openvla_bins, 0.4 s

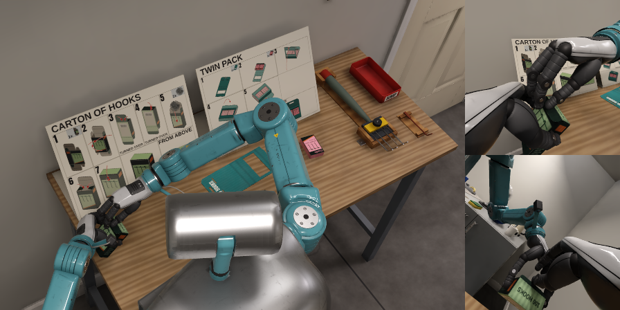R -311 173 1595, -55 72 42, -64 -4 -77, 9, tips 15 34 126, 21 58 125, 4 58 125. L -317 200 1637, 47 22 85, 53 70 -48, 58, tips 16 -10 124, 21 -83 126, 3 -83 125. Base. Camera 1567, 9 -61 -79

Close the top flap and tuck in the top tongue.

147 114 129 142 146 116 30 129 131 127 128 128 128 128 128 128 128 128 128 128 128 128 115 128 128 128 128 128 128 128 128 128 128 128 128
